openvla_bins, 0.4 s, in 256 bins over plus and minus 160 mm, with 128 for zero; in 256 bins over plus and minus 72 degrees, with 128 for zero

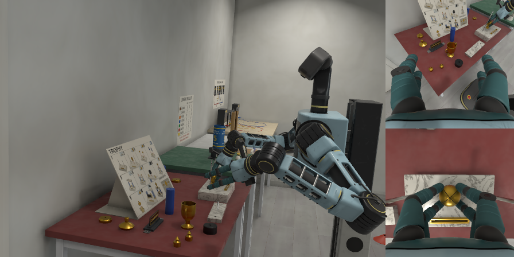R 104 237 1933, -46 85 24, 24 -14 96, 20, tips 19 -18 130, 19 18 130, -19 18 130, -19 -18 130. L 107 157 1265, -48 35 80, 84 -8 54, 112, tips 19 66 131, 19 -66 131, -19 -66 131, -19 66 131. Base. Camera 587, 6 -99 -14

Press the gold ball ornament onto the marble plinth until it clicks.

128 136 129 128 128 128 10 128 129 127 128 126 127 128 127 127 128 129 127 128 128 128 128 128 128 255 128 128 128 128 128 128 128 128 128 128 128 128 128 128 128
